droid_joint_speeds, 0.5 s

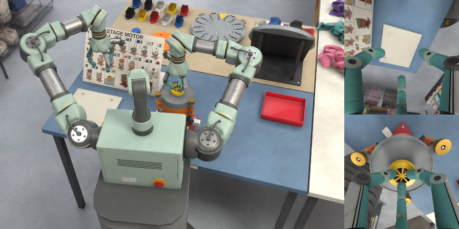R joints 109 26 -90 108 -108 112 -56, 432 -74 1059, 0 1 -100, 21 -98 -1, 21, tips 0 -20 144, 16 9 144, -15 9 144. L joints 130 41 -118 95 -96 107 -133, 490 256 1110, 0 1 -100, -82 -57 0, 70, tips 0 43 147, 37 -21 147, -37 -22 147. Torso joints 342. Base. Camera -789 -188 2211, 67 8 -74, 11 -99 0

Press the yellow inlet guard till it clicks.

[-0.04, 0.01, -0.02, 0.00, -0.02, -0.04, 0.01, 0.77, 0.000, -0.037, 0.018, 0.032, 0.019, 0.019, -0.033, 0.019, 0.020, -0.01, -0.02, 0.00, -0.03, 0.00, 0.00, -0.01, 0.51, 0.000, 0.000, 0.000, 0.000, 0.000, 0.000, 0.000, 0.000, 0.000, -0.001, 0.000, 0.000, 0.000]
